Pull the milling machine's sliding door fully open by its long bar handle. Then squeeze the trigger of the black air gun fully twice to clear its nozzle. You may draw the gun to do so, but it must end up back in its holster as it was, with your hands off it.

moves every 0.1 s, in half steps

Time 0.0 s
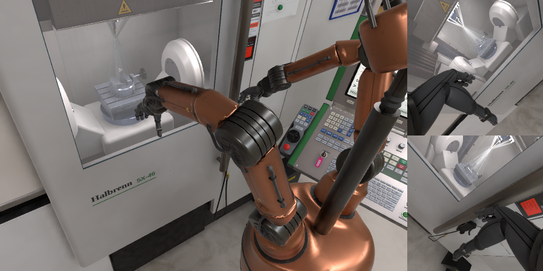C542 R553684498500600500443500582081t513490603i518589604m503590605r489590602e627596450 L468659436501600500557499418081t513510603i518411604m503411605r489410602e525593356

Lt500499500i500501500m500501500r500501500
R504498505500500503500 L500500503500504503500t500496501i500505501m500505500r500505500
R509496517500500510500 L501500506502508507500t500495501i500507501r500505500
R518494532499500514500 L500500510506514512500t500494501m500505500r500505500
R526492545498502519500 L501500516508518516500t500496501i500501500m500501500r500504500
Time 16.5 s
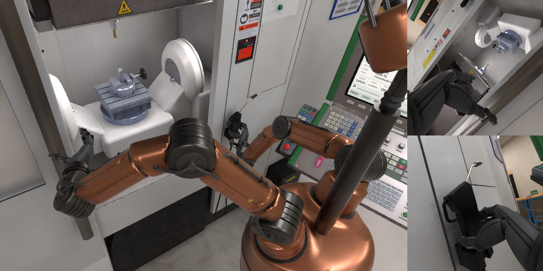C542 R552756551444520580571461559053t516512604i517578605m504576605r489580602e592694481 L415654406421505561439500421081t512510603i518411604m504410605r489410602e499610363

R503492502t498473497i500513498m499517499r500512500
R502492504t497472495i501509498m499516499r501510499
R500494503t498486497i501503499m499509499r501505499
R504496498t499499500m499500500r500499500
R508496493t500504502i500499501m500497501
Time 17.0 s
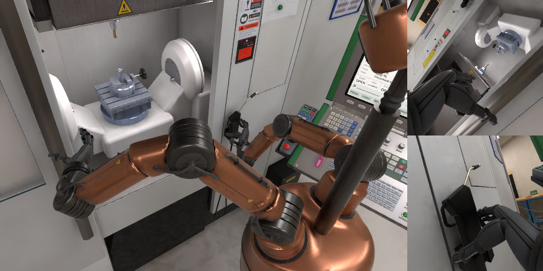C542 R552755551444520581571461559081t513486602i518590604m503593605r490592602e592692481 L415654406421505561439500421081t512510603i518411604m504410605r489410602e499610363

R513494487m500497501
R517492478r500499500
R523492467
R530488458t500501500
R533478447
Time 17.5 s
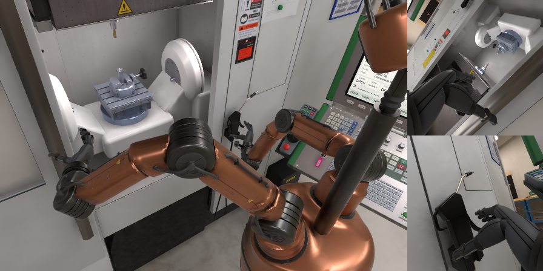C542 R557753544444520581571461559081t513489603i518589604m503590606r489590602e594687484 L415654406421505561439500421081t512510603i518411604m504410605r489410602e499610363

R531470443
R527466445
R519468452
R514474463
R510480475
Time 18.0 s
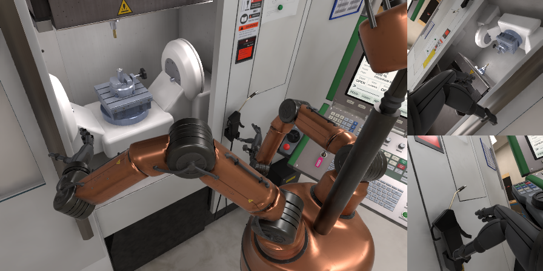C542 R564745531444520581571461559081t513490603i518589604m503590606r489590602e596678487 L415654406421505561439500421081t512510603i518411604m504410605r489410602e499610363

R504488488
hold
R498498499
hold
hold
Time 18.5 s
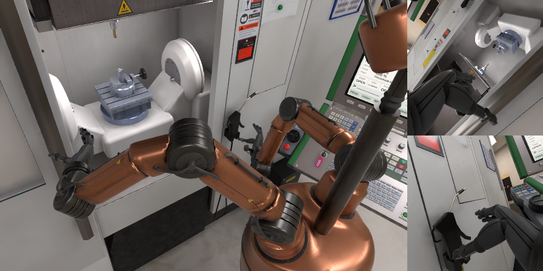C542 R564743529444520581571461559081t513490603i518589604m503590606r489590602e596676487 L415654406421505561439500421081t512510603i518411604m504410605r489410602e499610363

hold
hold
hold
hold
hold
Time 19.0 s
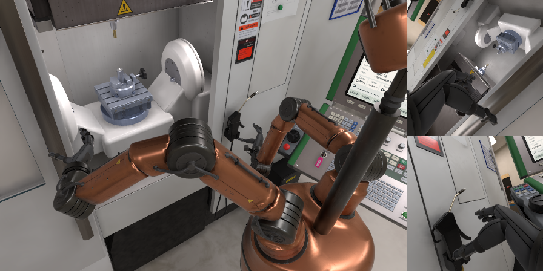C542 R564743529444520581571461559081t513490603i518589604m503590606r489590602e596676487 L415654406421505561439500421081t512510603i518411604m504410605r489410602e499610363

hold
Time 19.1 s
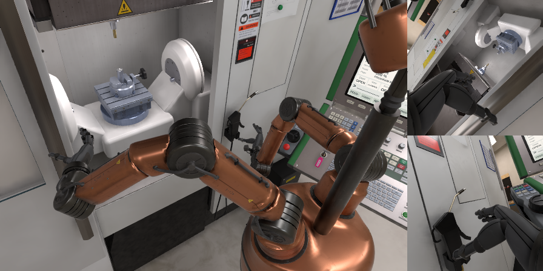C542 R564743529444520581571461559081t513490603i518589604m503590606r489590602e596676487 L415654406421505561439500421081t512510603i518411604m504410605r489410602e499610363

hold
hold
hold
hold
hold
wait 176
done
